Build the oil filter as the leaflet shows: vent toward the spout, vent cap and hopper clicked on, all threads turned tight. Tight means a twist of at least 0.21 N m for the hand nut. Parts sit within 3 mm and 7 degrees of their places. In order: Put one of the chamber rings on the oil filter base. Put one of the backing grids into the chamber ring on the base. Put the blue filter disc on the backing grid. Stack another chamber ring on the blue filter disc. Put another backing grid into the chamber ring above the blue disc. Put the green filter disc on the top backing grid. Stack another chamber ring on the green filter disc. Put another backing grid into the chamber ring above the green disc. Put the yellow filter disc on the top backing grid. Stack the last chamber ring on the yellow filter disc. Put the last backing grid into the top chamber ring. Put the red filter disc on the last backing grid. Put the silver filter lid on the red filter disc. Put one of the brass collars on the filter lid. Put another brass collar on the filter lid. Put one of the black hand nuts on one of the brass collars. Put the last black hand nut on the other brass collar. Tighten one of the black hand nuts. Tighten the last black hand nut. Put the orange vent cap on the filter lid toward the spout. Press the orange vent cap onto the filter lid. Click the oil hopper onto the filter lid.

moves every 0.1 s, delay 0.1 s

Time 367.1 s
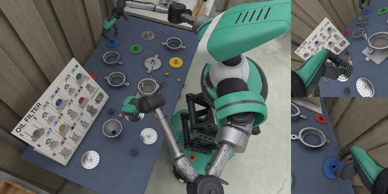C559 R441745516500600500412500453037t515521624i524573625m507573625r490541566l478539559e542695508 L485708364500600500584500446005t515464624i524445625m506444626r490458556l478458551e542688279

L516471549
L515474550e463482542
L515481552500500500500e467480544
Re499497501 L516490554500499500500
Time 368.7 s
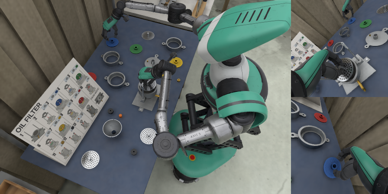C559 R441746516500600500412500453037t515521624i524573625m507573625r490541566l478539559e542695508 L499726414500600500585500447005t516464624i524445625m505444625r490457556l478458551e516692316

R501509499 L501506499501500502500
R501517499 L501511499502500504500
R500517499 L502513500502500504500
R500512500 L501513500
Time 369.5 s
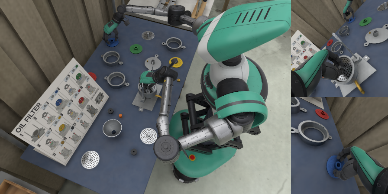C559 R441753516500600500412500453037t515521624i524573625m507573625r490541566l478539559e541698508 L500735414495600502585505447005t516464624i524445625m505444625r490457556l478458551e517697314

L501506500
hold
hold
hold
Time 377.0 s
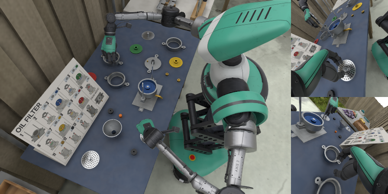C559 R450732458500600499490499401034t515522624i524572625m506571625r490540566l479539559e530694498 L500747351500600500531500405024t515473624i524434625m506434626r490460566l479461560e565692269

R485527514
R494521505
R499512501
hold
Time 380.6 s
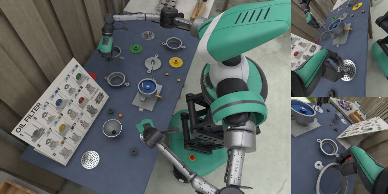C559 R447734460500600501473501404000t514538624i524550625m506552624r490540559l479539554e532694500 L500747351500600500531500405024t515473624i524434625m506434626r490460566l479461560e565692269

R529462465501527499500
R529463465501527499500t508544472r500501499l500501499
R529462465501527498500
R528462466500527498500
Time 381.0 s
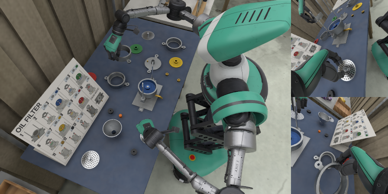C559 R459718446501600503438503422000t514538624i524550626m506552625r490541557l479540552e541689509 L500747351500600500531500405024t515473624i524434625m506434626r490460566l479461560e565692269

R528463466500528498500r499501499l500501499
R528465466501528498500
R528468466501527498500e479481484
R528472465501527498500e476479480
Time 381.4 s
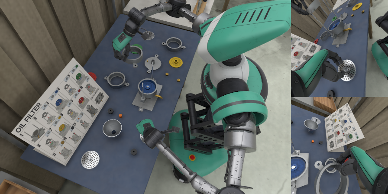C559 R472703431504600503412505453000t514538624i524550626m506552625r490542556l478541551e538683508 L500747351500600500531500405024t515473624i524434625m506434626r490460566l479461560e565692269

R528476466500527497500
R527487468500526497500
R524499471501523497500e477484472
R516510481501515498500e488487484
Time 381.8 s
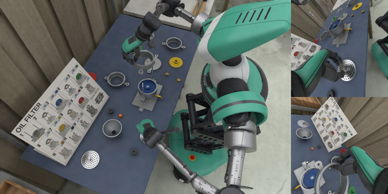C559 R484693417507600500401507490000t514538624i524550626m506552625r489542556l478541551e528675498 L500747351500600500531500405024t515473624i524434625m506434626r490460566l479461560e565692269

R507515492500507499500e497495495
R502510498
hold
hold
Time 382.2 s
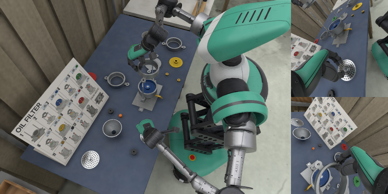C559 R488698412507600500400507505000t515538624i524550626m506552625r489542556l478541551e525672493 L500747351500600500531500405024t515473624i524434625m506434626r490460566l479461560e565692269

R500499500
R500500500
R499502500502501499500
R499505500503502499500
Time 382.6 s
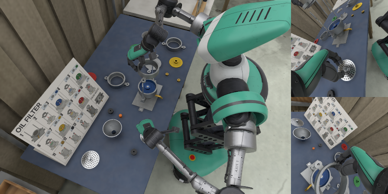C559 R488699412508600500400508504000t515538624i524550626m506552625r490542556l478541551e525672494 L500747351500600500531500405024t515473624i524434625m506434626r490460566l479461560e565692269

R499504499503502500500t509544472r500501500l500501500
R499503499
hold
R501499500500500499500
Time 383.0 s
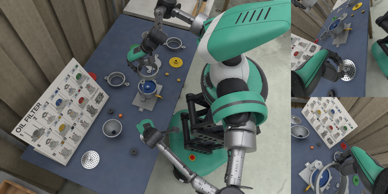C559 R488700412508600503401508507000t515538624i524550626m506552625r490543556l478542551e523672492 L500747351500600500531500405024t515473624i524434625m506434626r490460566l479461560e565692269

hold
R500499500
hold
hold
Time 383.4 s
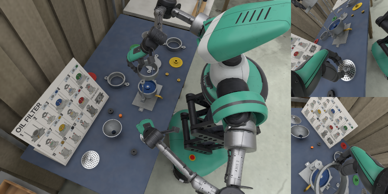C559 R488701412508600503401508507000t515538624i524550626m506552625r490543556l478542551e523672492 L500747351500600500531500405024t515473624i524434625m506434626r490460566l479461560e565692269

hold
R501499501500499500500
hold
R500498500
hold
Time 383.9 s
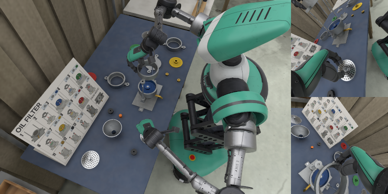C559 R488701413508600503400508506000t515538624i524550626m506552625r490543556l478542551e524672492 L500747351500600500531500405024t515473624i524434625m506434626r490460566l479461560e565692269

hold
hold
R501503500500500501500t509545471i492477487m498482489
R501506500
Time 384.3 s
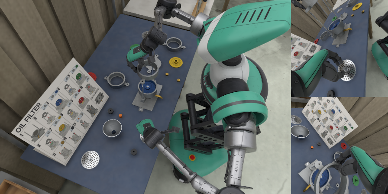C559 R488700412508600503400508506000t515538624i524550626m506552625r490543556l478542551e524672492 L500747351500600500531500405024t515473624i524434625m506434626r490460566l479461560e565692269

R501507500
R500506500
R500504500
hold
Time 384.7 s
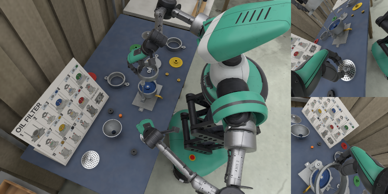C559 R488704412507600503400507506000t515538624i524550625m506552625r490543556l478542551e524674492 L500747351500600500531500405024t515473624i524434625m506434626r490460566l479461560e565692269

hold
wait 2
R499504500499501499500
R499510501
R499516501
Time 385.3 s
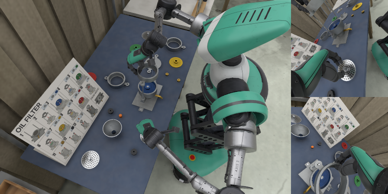C559 R487705412508600502401508507000t515538624i524550625m506552625r490543556l478542551e524674492 L500747351500600500531500405024t515473624i524434625m506434626r490460566l479461560e565692269

R500518500500500499500
R500517500
R500513500
R500506500
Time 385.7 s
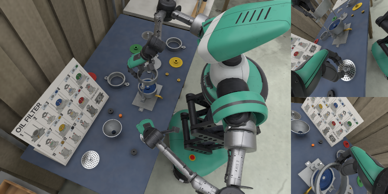C559 R487713412509600502401508507000t515538624i524550625m506552625r490543556l478542551e524678493 L500747351500600500531500405024t515473624i524434625m506434626r490460566l479461560e565692269

R500501500
hold
hold
R500509500e501500501 L500509501
R500520500501500501500 L499517501
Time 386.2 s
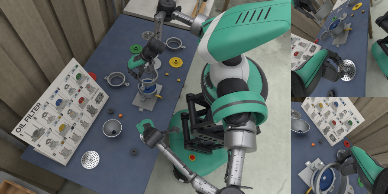C559 R487714412508600502401508507000t515538624i524550625m506552624r490543556l478542551e524679494 L500747351500600500531500405024t515473624i524434625m506434626r490460566l479461560e565692269

R500527500 L499517501
R499529500t510545471m498483490 L500512501
R499525500 L500506500
R500520500
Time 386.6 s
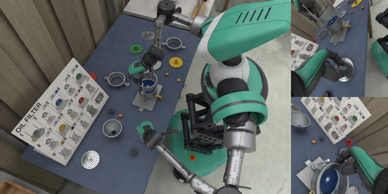C559 R487726412508600503401508507000t515538624i524550625m507552624r490543556l478542551e525683494 L500754351500600500531500405024t515473624i524434625m506434626r490460566l479461560e564694270

R500514500500500501500
R500509500
R501504500
hold
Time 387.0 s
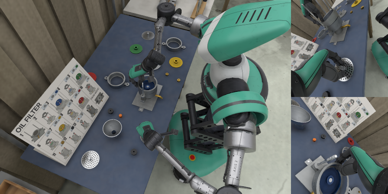C559 R488731412507600503400506507000t515538624i524550625m507552624r490543556l478542551e525686494 L499754351500600500531500405024t515473624i524434625m506434626r490460566l479461560e564694270

hold
R500500500t507536481i494482491m498487493 L500501500t500498500i500502500m500503500
Rt503513496i498494498m499495498 Lt500496500i500504500m500506500
Rt500499500i500501500m501500500 Lt500496500
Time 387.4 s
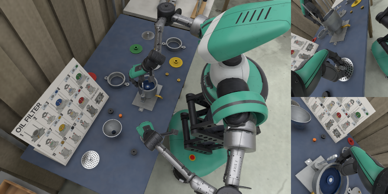C559 R488731412507600503400506506000t515538624i524550626m504552625r490543556l478542551e525686495 L499754351500600500531500405022t515472624i524435625m506435626r490460566l479461560e564694270

Rt501499500i500501500m504501500 Lt500496500i500504500m500506499
R500499500t500499500i500502500m501502500 Lt500496500i500504500m500506499
R500497500t500499499i500502499m501502499 Li500504500m500505500
R500486500t500496499i501509500m501506499r500499501l500499501 Lt499496500i499505500m500504500
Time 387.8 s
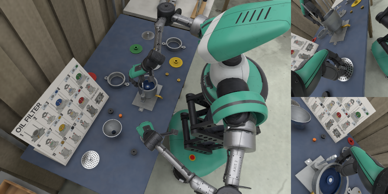C559 R488731412507600503400507506003t515535625i524553626m507554625r490543556l478542551e525686495 L499754351500600500531500405011t516467624i524440625m506443625r490460566l479461560e564694270

R500475503500499500500t500490499i500514500m500511500r500500503l500500503e501487503 Lt499501500i499505500m500499500
R500469517500491500500t500486500i500517500m499516501r500498506l500499504e515484519 Li500505500
R499470534500482501500i499513500m499513501r500499503l501498506 Lt500497499i500501499m500502499
R498484552499474501500t500494501r501497504l501497504 Lt501491498i499501499m500505499r500500499l500500499
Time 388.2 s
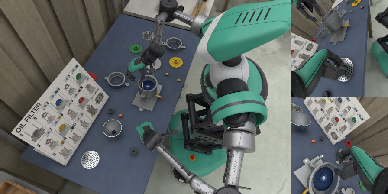C559 R487721417506600504400506498029t515524624i525568625m507567625r490542560l477541555e528681498 L499754351500600500531500405009t515468624i524444626m506443625r490460566l479461560e564694270

R497500563499468501500r500498504l501499502 Lr500500497l501500497
R497511567499466501500l501500502 Lt501493498m500503499
R497514566498466501500r500500502 L500498500t501493498i500503499m499504498r500500497
R497514565498466501500r500501501 L500488500t501492498i500504499r500500497l500500498
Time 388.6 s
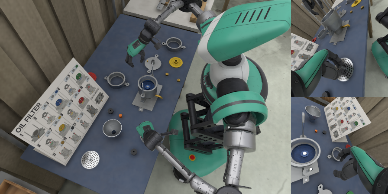C559 R486721443503600505412505453037t515520625i524573626m507572625r490539565l479539558e555682517 L500754351500600500531500405007t515465624i523443625m507444626r490460563l479461557e564694270

R496514564498467501500r500501501 L501476501l500500498
R496515565498467501500 L504462505500499500500m500504498r500500497l501499498
R497515565498466500500 L506453510500497500500t500491497i499505498m500505498r500500497l501499498
R497516565498465500500 L508449517499496500500t500490497i498506498l500499498
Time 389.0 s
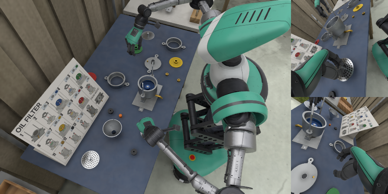C559 R484728471501600503444503417037t515520625i524573626m507572625r490540566l479540559e572681522 L500742353499600500532501405006t516465624i524443626m506445625r490460560l479460555e565692269

R497519563498466500500 L510449522499495499500m500505498r500499497l500500498
R497526555499470500500 L511451527500495499500l500499498
R498531544499475500500e473507493 L512454532500495500500e471496510
R499530527500484499500 L511460537500496500500r499499499l500499499
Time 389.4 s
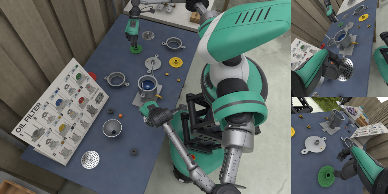C559 R482737496500600500486499401037t515520625i524573626m507572625r490540566l479540559e566683521 L505720363500600500539500408005t516464624i523443626m506445625r490459557l479459552e559690271

R499524512501493500500 L510465543500496500500
R501516502 L508474549500497500500
R501505500501499500500 L504481553500497500500r500498499l500499499
R500500500 L499488555
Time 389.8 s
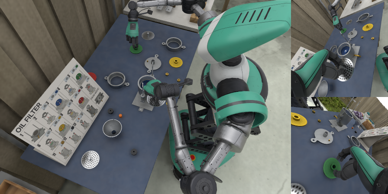C559 R482746501500600500496500400037t515520625i524573626m507572625r490540566l479540559e561685519 L509707383500600500544500410005t516465624i523443626m506445625r490458556l478459551e539689281

L494492556e458491549
L486498554501499501500
L479504549501498501500
L480519534
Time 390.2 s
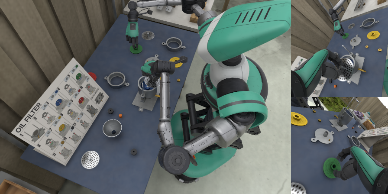C559 R482746501500600500497500400037t515520625i524573626m507572625r490540566l479540559e561685519 L505705406500600499546499411005t516464624i523443626m506445625r490457556l478458550e521686302

L486534519501499500500
L493535507
L497525501
L499513499t499490497
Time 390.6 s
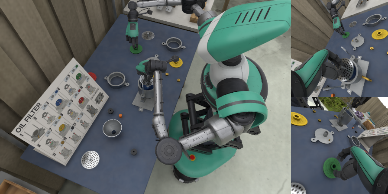C559 R482746501500600500497500400037t515520625i524573626m507572625r490540566l479540559e561685519 L500717414501600500547499412005t516464624i523443626m506445625r490457556l478458550e517691311

L500505499
hold
hold
R501510500 L500505499503499502500
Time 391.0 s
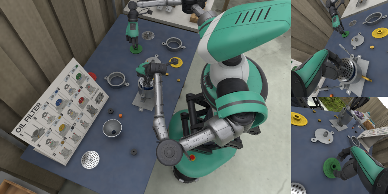C559 R482746501500600500497500400037t515520625i524573626m507572625r490540566l479540559e561685519 L499719414500600500547500412005t515465624i523443625m506445625r490457556l478458550e518693310

R501519500 L499510498505499503500
R501520500 L499513498504500502500
R500514500 L500513499
R500507500 L501513500501500500500
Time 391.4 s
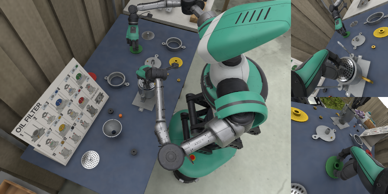C559 R482753501500600500497500400037t515520625i524573626m507572625r490540566l479540559e560687519 L499724413497600505547506412005t515465624i523443625m506445625r490457556l478458550e520696307

L501512500
L501512500e502503497
L500510499
L500505500
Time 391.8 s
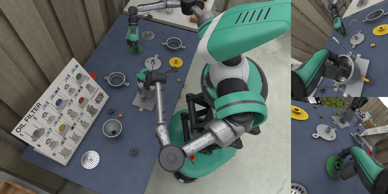C559 R482754501500600500497500400037t515520625i524573626m507572625r490540566l479540559e560687519 L499729414498600506547506412005t515465624i523443625m506445625r490457556l478458550e521698306

hold
L500500500
hold
Rt500504500i500497500m500497500 Lt499493498i499504498m500504498
R500501500t500510500i500491500m500492500 Lt500498499i500501499m500501499
Rt500505500i500495500m500496500 L500499500t500501500i500499500m500499500
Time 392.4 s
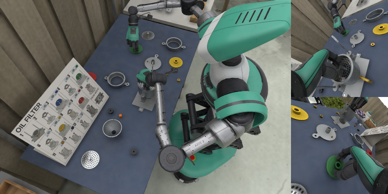C559 R482754501500600500497500400036t515521625i524572626m507572625r490540566l479540559e560687519 L499730414497600506547506412005t515465624i523443625m506445625r490457556l478458550e521699306

Rt501508498i499496499m499497499r500500499 Lt500501500i500499500m500499500
Rt500502500i500497500m500498500r500500501 Lt500502500i500498500m500498500
Rt500504500i500495500m500495500 L501498500t500502500i500498500m500497500
Rt500497500r500500501 L501496500t500505500i500494500m500492500r500501501l500501501
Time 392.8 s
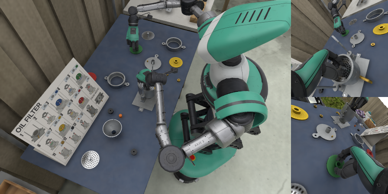C559 R482754501500600500497500400021t515529624i523566625m506567625r490540566l479540559e560688519 L499730414497600506547506412009t515467624i524441625m506444625r490457556l478458550e521699306

Rt500504499i500498499m500499499 L500487500t500506500i500493500m500490500r500501502l501503503
R500498500t501513496i499496498m499496498r500500497l500500498 L500476499m500493500r500502506l500502504
R501486499t502523493i498493497m499494497 L498461497500499500500t500502500r500501504l501502506
R502472495t502522493i498491497m499491497r500500497l501500497 L494450494500497500500r500501506
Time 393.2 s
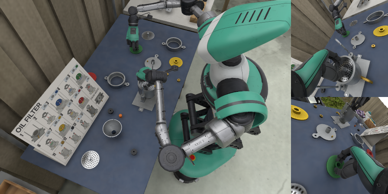C559 R482754501500600500497500400019t515530624i524563625m506565625r490540566l479540559e560687519 L499724413497600506547506412023t515472624i524435625m506434625r490458558l478460553e520697306

R504462483i498489497m500490496r500500497 L487445485500494500500r500501505l501500504
R507459469500501499500m500489496r500500497l501501498 L481450475500492500500l500500502e502474490
R508459458500502499500r500500497l500500498 L476469461500490500500l500500502e511483477
R509461453500502500500r500500497l500500498 L473491451500488500500r500500501
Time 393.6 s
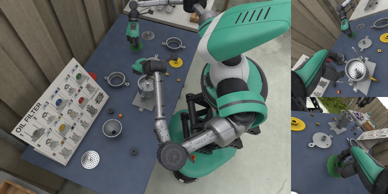C559 R483740494500600500496500400016t515532624i523562625m506565625r490540562l479540556e563684520 L494703407497600506554507416024t515473624i524434625m506434625r490460565l479461558e519686305

R508463450500502500500 L476516451500488500500
R507463450499503499500r500501497l500501498 L480534456500488500500
R505463451499503499500 L484542465499488500500
R503463451499504500500 L489541474499489500500
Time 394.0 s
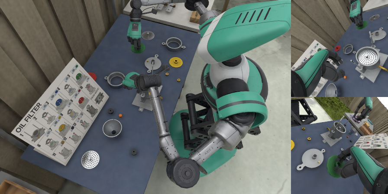C559 R487723473500600501493501400016t515532624i523562625m506564625r490540559l479540553e565682521 L483707387496600506568507427024t515473624i524434625m506434625r490460566l479461559e529689291

R501463451r500501499l500501498e482493495 L493533483500492500500
R502465450499502500500e477491492 L496523490500494500500
R505468447 L498512495
R510473445499499500500r499501499
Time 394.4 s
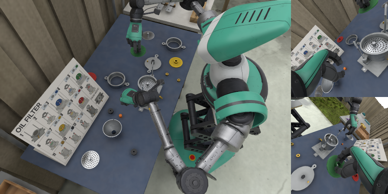C559 R488708452500600501488501401016t515532624i523562625m506564625r490541557l478542551e558679518 L480722379496600505577506436024t515473624i524434625m506434625r490460566l479461559e536694285

R515480444499497500500
R518488444500496500500
R518504446500496500500e476496486
R517519451499496500500e480500487
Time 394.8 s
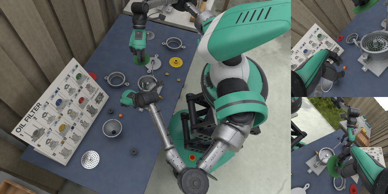C559 R494699428500600501492501400016t515532624i523562625m506564625r490542556l478542551e546677512 L479723378495600504577506437024t515473624i524434625m506434625r490460566l479461559e536694285

R513535465499497500500e487507491
R508544480499498500500
R504540492
R502528498
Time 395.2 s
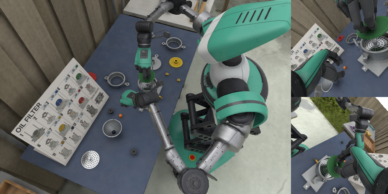C559 R500712413500600501497501400016t515532624i523562625m506564625r490542556l478542551e539679508 L480723378495600504577506437024t515473624i524434625m506434625r490460566l479461559e536694285

R501514500
R500505500500500500500
hold
hold
